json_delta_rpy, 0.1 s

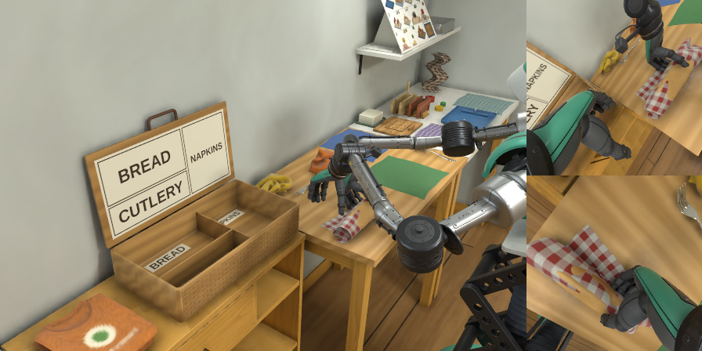R 519 -2 835, -75 -1 -66, 66 2 -75, 44, tips 16 11 125, 21 72 126, 4 69 126, -13 65 122, -28 65 110. L 517 231 963, -8 4 -100, -90 42 9, 85, tips 15 3 125, 21 -97 125, 4 -97 126, -13 -98 121, -27 -95 107. Base. Camera -87 1342 1712, 54 -70 -46, -80 -61 0

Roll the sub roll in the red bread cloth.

{"right": {"position": {"x": 1.0, "y": -0.1, "z": 1.1}, "grip": 0.73, "thumb": {"thumb_x": -0.2, "thumb_y": -4.0, "thumb_z": -0.1}, "index": {"index_x": 0.0, "index_y": 6.2, "index_z": 0.0}, "middle": {"middle_x": 0.0, "middle_y": 6.4, "middle_z": 0.0}, "ring": {"ring_x": 0.0, "ring_y": 6.5, "ring_z": -1.9}, "little": {"little_x": -2.3, "little_y": 6.4, "little_z": -1.6}}}
